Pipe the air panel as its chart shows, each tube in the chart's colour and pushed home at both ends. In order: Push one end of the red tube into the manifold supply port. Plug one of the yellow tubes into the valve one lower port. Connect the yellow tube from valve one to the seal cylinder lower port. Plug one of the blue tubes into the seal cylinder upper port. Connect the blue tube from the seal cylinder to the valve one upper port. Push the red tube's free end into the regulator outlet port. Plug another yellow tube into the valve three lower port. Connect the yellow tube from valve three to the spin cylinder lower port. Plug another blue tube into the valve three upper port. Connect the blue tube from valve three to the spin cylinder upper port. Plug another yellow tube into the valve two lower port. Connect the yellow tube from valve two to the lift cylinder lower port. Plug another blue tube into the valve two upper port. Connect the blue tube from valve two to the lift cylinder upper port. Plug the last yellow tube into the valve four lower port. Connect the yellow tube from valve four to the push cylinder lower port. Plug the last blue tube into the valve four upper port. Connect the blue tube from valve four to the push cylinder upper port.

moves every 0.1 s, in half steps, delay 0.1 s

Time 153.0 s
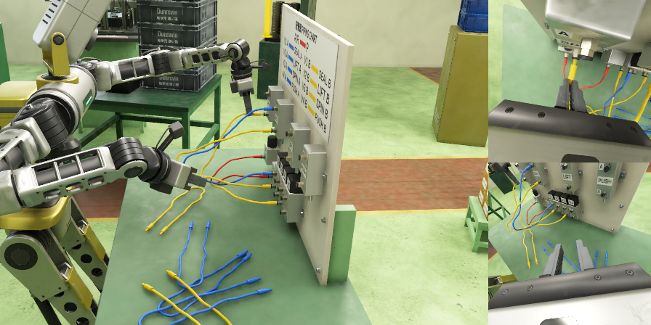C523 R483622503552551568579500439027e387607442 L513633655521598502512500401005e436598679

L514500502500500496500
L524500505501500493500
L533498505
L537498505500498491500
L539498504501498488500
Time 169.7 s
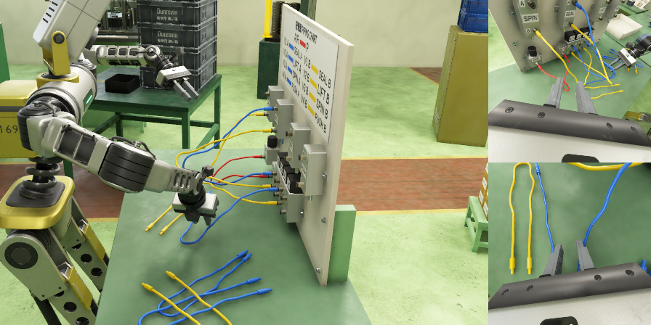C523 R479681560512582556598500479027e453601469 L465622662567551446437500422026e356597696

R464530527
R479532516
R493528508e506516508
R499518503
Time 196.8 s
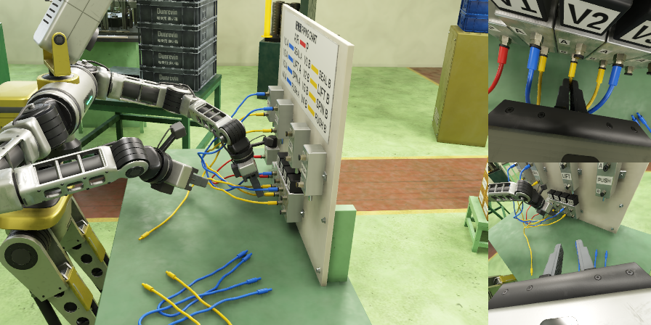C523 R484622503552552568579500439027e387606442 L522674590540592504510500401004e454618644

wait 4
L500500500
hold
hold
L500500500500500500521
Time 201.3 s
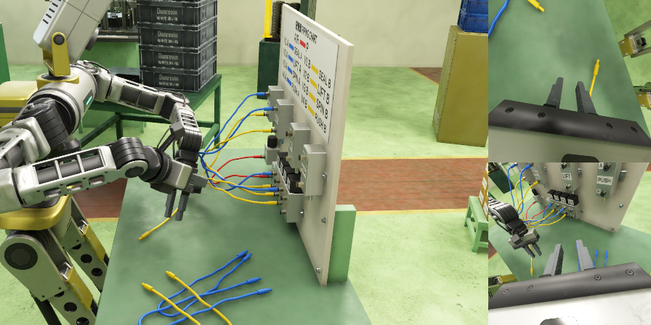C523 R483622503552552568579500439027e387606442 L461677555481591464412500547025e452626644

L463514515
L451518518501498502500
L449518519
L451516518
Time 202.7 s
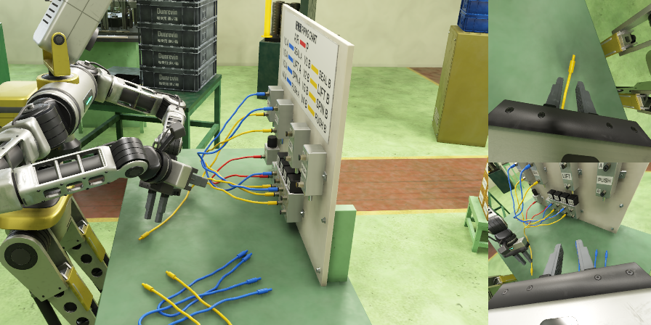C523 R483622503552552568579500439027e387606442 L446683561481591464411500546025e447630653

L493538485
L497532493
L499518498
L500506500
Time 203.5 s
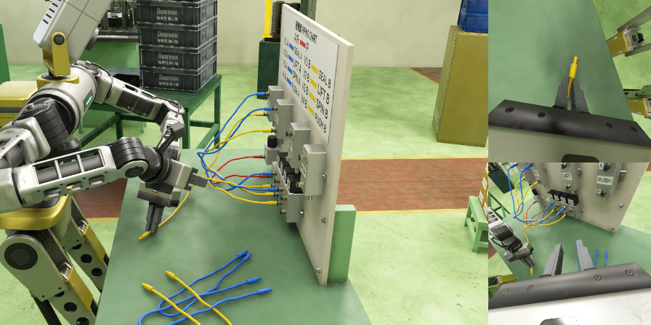C523 R483622503552552568579500439027e387606442 L445690559481591464412500547004e446633650

hold
hold
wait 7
L503476503
L510448507500494500500
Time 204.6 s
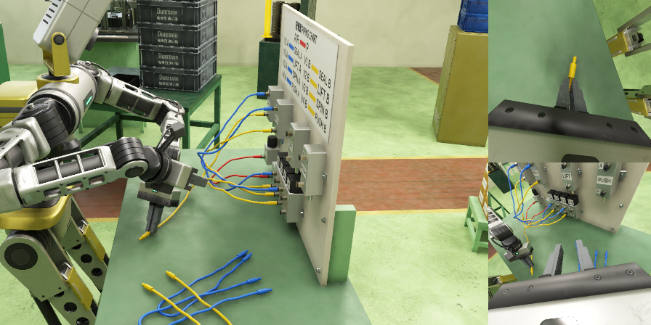C523 R483622503552552568579500439027e387606442 L445690559481591464412500547004e446633650

L529430507501476502500
L551426506502456505500e513460514
L562434501501444508500
L566444496501436506500
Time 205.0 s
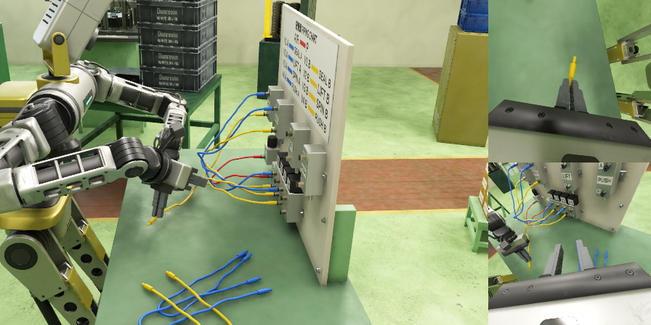C523 R483622503552552568579500439027e387606442 L451676560486591462405498530004e449627652

L568448495499434507500
L571448496499434507500
L570450499499436507500
L567448498497436508500
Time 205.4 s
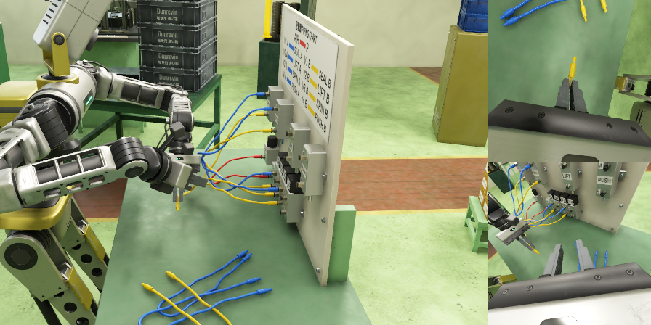C523 R483622503552552568579500439027e387606442 L466665559500591459402492482004e451621652

L569448497496434506500
L570450499496434506500
L568450500494434507500
L568448500494434505500
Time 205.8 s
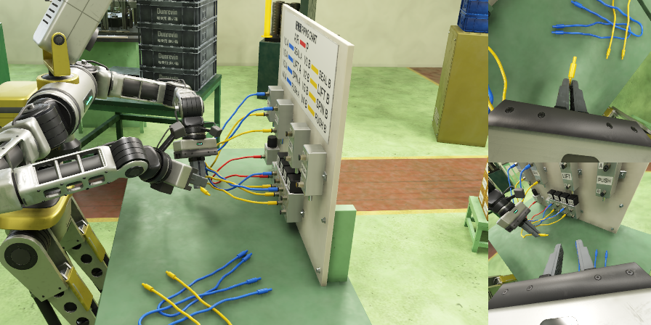C523 R483622503552552568579500439027e387606442 L481653559515590460423486438004e453616649

L568448500495436502500
L568448500495436502500
L568450500492434501500
L569450502492436501500
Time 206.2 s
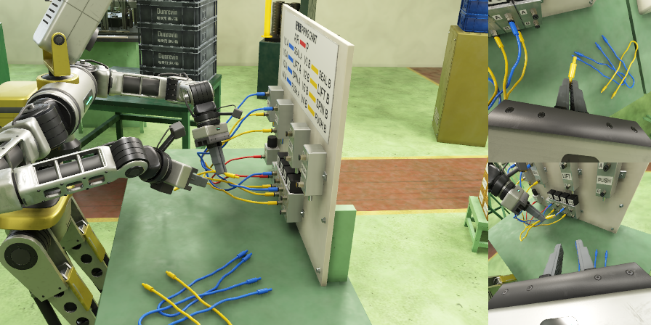C523 R483622503552552568579500439027e387606442 L496642558530590468461481410004e456609643

L572456505492440501500
L575466506493448499500
L569484506497468497500
L555498506499486498500
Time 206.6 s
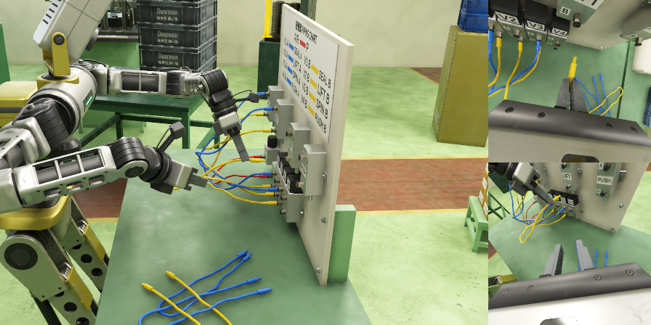C523 R483622503552552568579500439027e387606442 L512633559541588479504475403004e458603633

L532504503
L512502501
hold
hold
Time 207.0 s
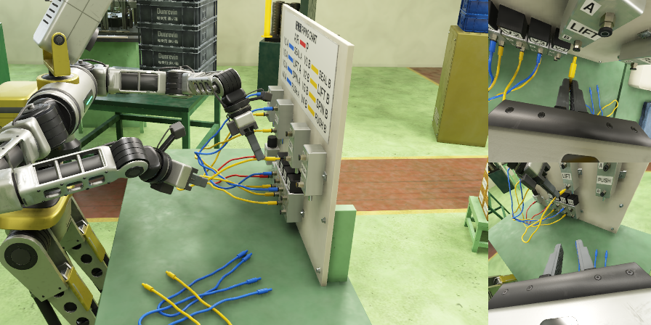C523 R483622503552552568579500439027e387606442 L519633560543588481510474404004e458602630

hold
hold
hold
L512498501
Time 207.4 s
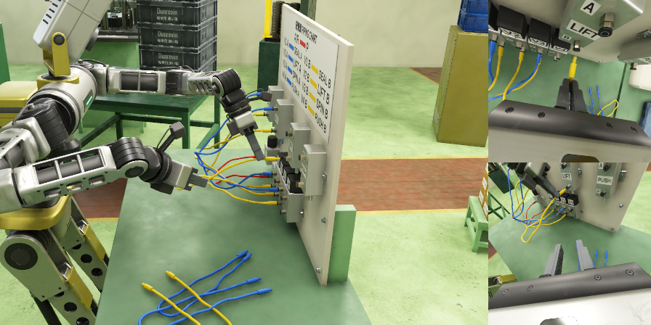C523 R483622502552552568579500439027e387606442 L519633560543588481510474404004e458602630

L524498505
L526498504499500498500
L520500504
L511500504501498497500
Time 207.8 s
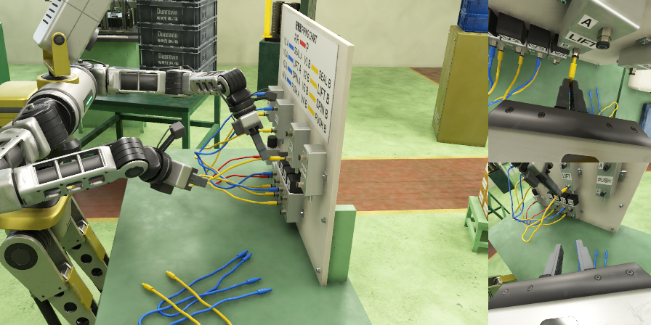C523 R483622502552552568579500439027e387606442 L523633560543588481510474404004e458601628

L508500503
hold
hold
hold
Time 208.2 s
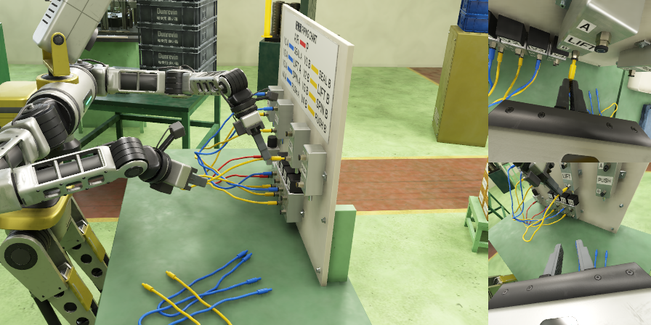C523 R483622502552552568579500439027e387606442 L524632560544588481510474404004e458601627

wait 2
L517500508
L527500512500498496500
L534500513501496493500
L543502518502494490500
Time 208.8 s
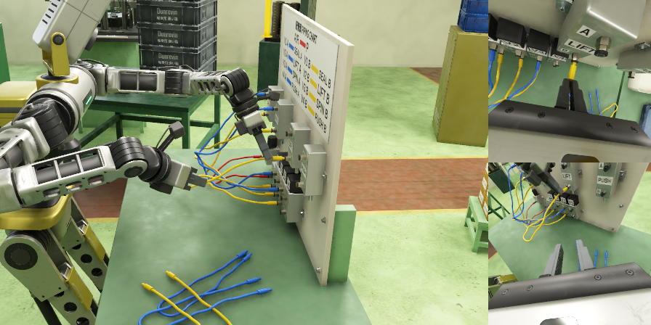C523 R483622502552552568579500439027e387606442 L525632561544588481510474404004e458601627

L547502521
L547502521502494490500
hold
L543504522
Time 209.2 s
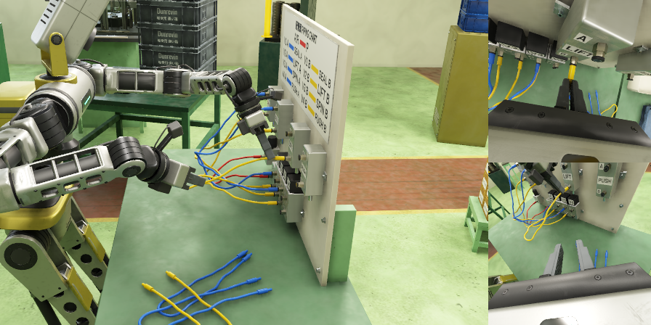C523 R482622502552551568579500439027e387606442 L526632561544588481510475404004e458600625

hold
L540504521
L526504514501494493500
L510504508498498496500
L496504502499500498500
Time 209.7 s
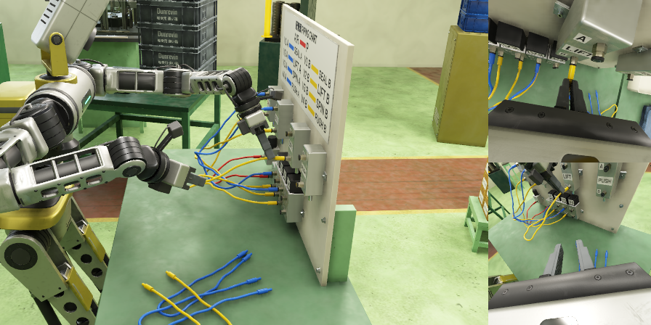C523 R483622502552551568579500439027e387606442 L526632561544588482510475404004e458600625

L488502497500500500500
L489502496501500502500
hold
L497500499
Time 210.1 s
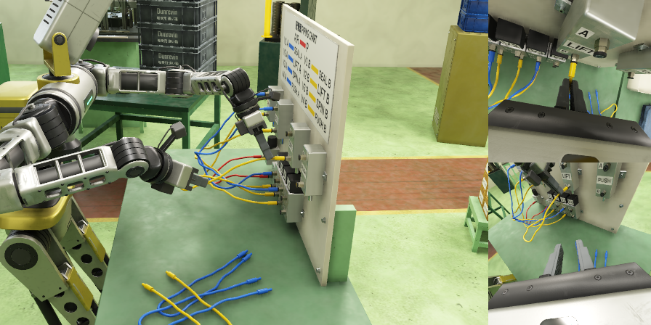C523 R484622503552552568579500439027e388606442 L525632561544588481510474404004e459601627

L503500501500500500500
hold
hold
hold
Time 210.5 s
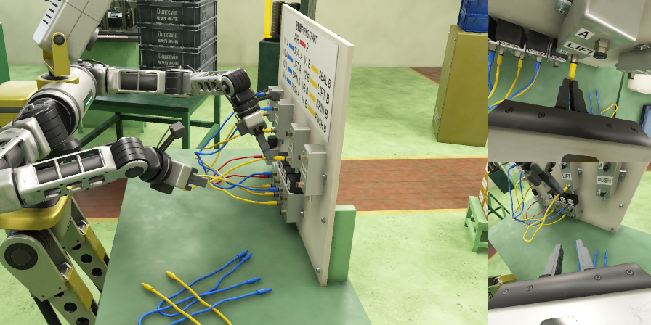C523 R483622503552552568579500439027e387606442 L525633561544588481510474404004e458601627

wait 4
R513524505494500505500 L500500500500500500521
R529550511487502510500
R544576515482502515500 L500500500
R553592515477502517500 L498494501
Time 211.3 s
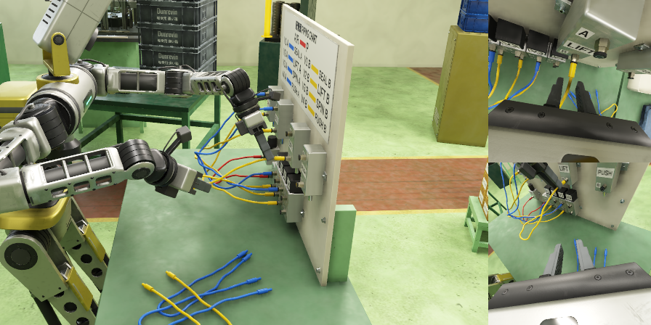C523 R486628504550557565579500439027e392604442 L525632561544588481510474404025e458601627

R557600518473502519500 L487474506
R558600517473504519500 L475454513
R558600517474504520500 L461442531501504497500
R558600517474504520500 L452444550502508495500
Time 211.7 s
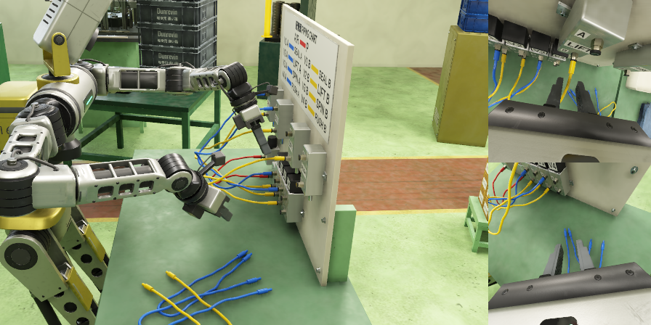C523 R499649507542574553578500438027e413600443 L522627562544588481510474404025e458598629

R554600517475502518500 L446466575505512491500
R548596518481502515500e596500551 L444490594507518486500
R534580517487502510500e569500546 L443504603508522483500
R522556514 L444506604508522483500
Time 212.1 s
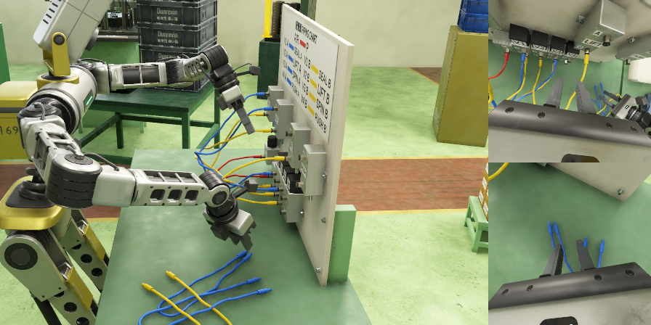C523 R510671511531587539577501436027e435600453 L511619577549585479499477403025e455598649

R510532507 L444506604508520483500
L445506602505522482500
L443506603505522482500
L444506604505522482500
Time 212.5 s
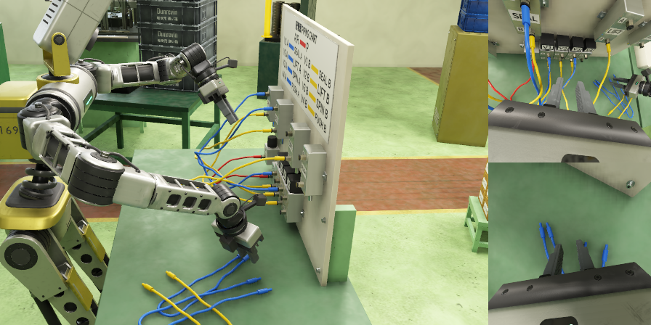C523 R513679513530588536577500436027e441602457 L500620599557578475480483403025e441603675

L443506603503522481500
L444506600501522482500
L444504600501520482500
L444504600501520482500
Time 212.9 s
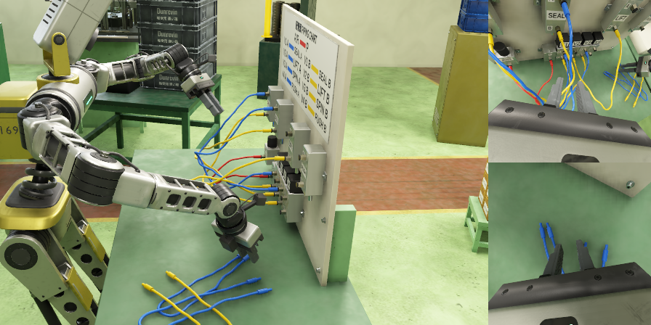C523 R513678513530588536577500436027e441602457 L487621622563570466463489408025e412606695

L443504598501522482500
L445504597499522483500
L448502594499520483500e369454482
L451502590499518483500
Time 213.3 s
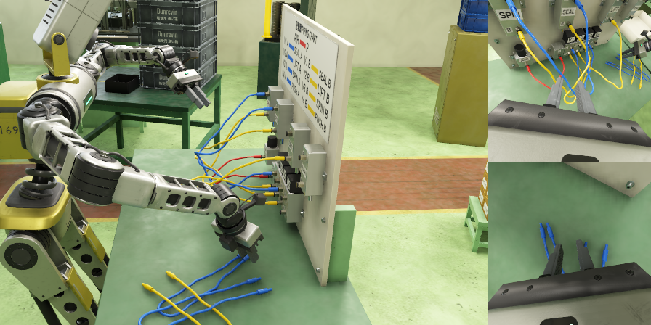C523 R513678513530588536577500436027e441601457 L475622643565561456448494415025e376596701

L456500577497516484500
L464500562496514486500
L479500536499510492500
L492500512
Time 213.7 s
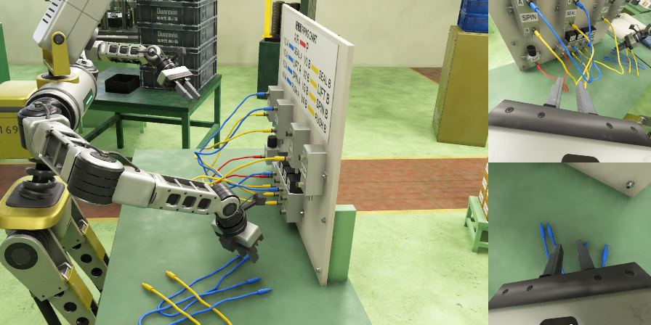C523 R513678513530588536577500436027e441601457 L466622661567552447438499421025e357593696

hold
hold
hold
hold
hold
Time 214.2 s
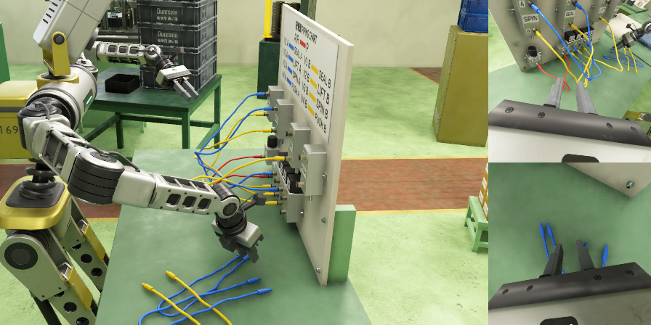C523 R513678513530588536577500436027e441601457 L465622662566552446437500423025e356593695

R487502515
R472506530
R465508538500498500500
R461508540
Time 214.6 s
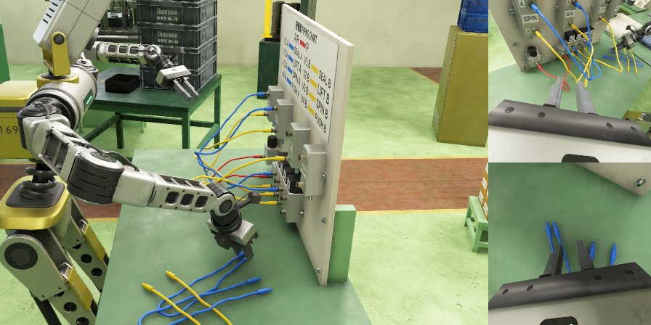C523 R509679518530588536577500436027e441601457 L465622662566552446437500423025e356593695

R465508538500498500500
R470506531
R482504519
R494502507500498500500
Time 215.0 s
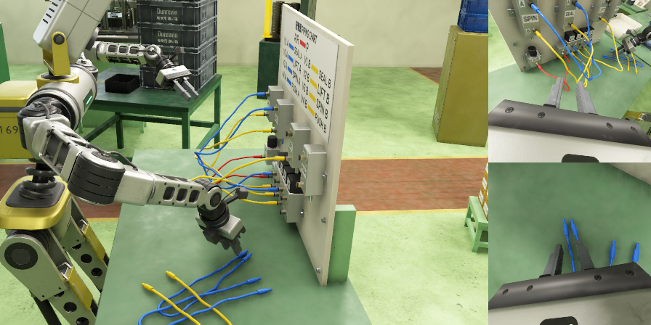C523 R502681525530588537578500437027e441601457 L465622662566552446437500423025e356593696

hold
hold
hold
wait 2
R501520513
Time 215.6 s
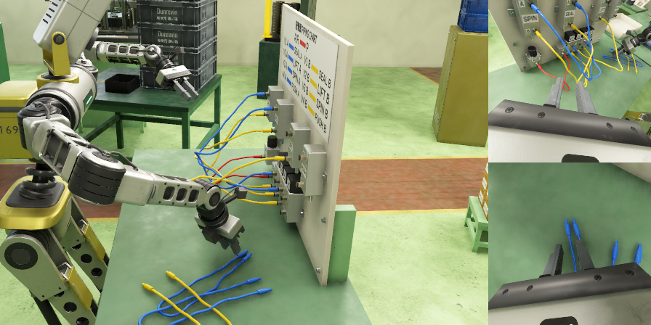C523 R502681525529588537578500438027e441601458 L465622662566552446437500423025e356593696

R503540525
R503546521
R502536510
R501520502
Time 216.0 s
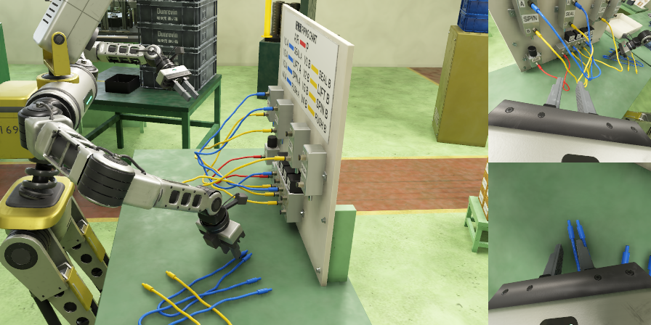C523 R503687529529588537578500438027e445604461 L465622662566552446437500423025e356593696

hold
hold
R500500500500500500474
hold
hold
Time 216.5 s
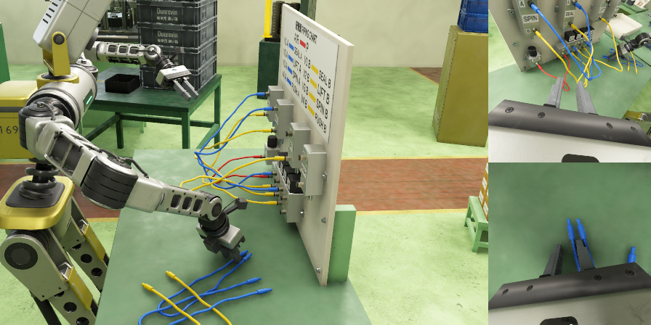C523 R503690529529588537578500438027e446605462 L465622662566552446437500423025e356593695

hold
hold
hold
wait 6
R497474497500502500500e495484494
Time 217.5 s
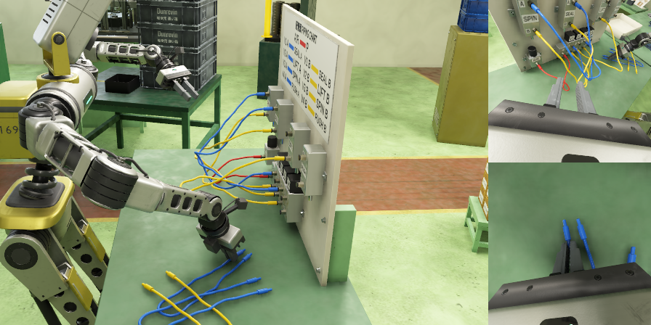C523 R503690529529588537578500438005e446605462 L465622662566552446437500423025e356593695

R493444494500504500500e487472486
R488420499500512500500e480466480
R485406507501524502500
R483394516501536502500
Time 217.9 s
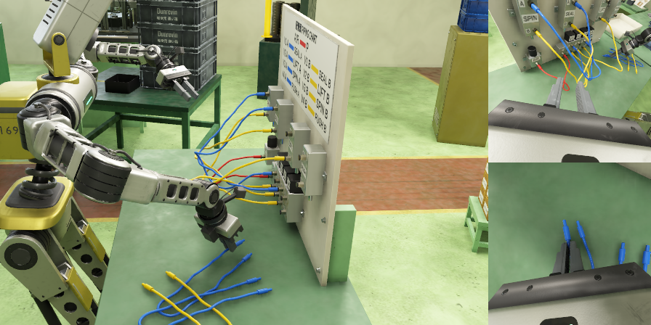C523 R501679529531588535575500434005e443600459 L465622662566552446437500423025e356593695

R478392523498544501500
R474394534498546501500
R468400545500544500500e523450527
R460410558500542500500
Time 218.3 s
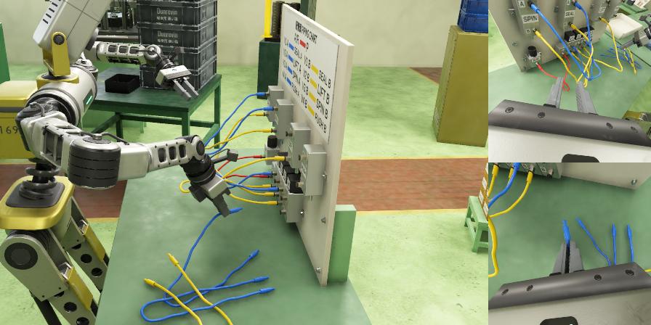C523 R497656534540588524552500415005e441593458 L465622662566552446437500423025e356593696

R454422569500540500500
R456440582501536502500
R463458593501532502500
R487484602500524500500
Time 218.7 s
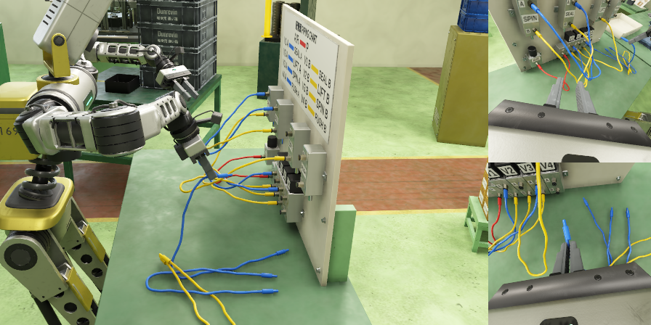C523 R488639548546588512525500403005e452581471 L465622662566552446437500423025e356594696

R511510607500516500500e554484625
R535534601501510502500e544506612
R549548590e534526594
R555556574502500499500e525538574
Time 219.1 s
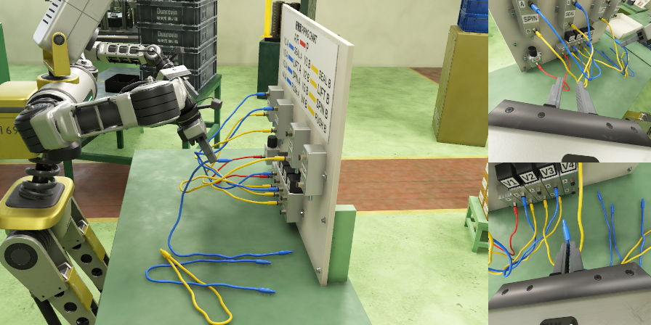C523 R489640571546588504511499401005e464577497 L465622662566552446437500423025e356593695

R558556560e517538562
R560554545
R561550534
R557548525 L500500500
